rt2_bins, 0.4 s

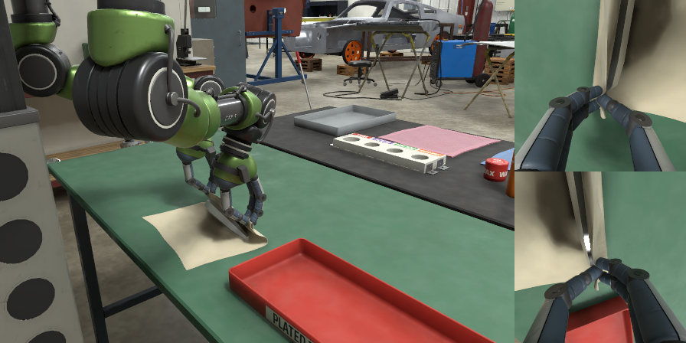R 303 -120 55, 23 -5 -97, 95 -21 23, 0, tips 0 -7 145, 12 3 147, -12 4 147. L 346 70 55, 23 -5 -97, -95 21 -23, 0, tips 0 4 146, 12 -5 147, -12 -6 148. Base. Camera -230 -706 450, 65 68 -35, 72 -70 -2

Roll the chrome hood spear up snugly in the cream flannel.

0 101 134 110 133 152 128 255 128 128 128 128 128 128 128 128 128 105 133 111 133 152 129 255 128 128 128 128 128 128 128 128 128 128 128 128
